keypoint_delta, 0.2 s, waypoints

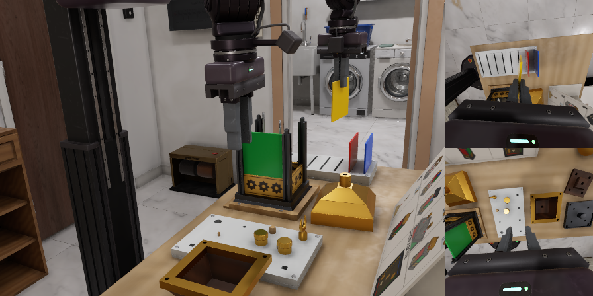R 17 169 596, 0 100 0, -47 0 -88, 28. L 292 154 1009, 0 100 0, 78 0 -63, 3. Base. Camera 376, -2 29 96, 100 6 0

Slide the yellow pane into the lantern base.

R500500500500500500500500500 L495472497495500502506500500
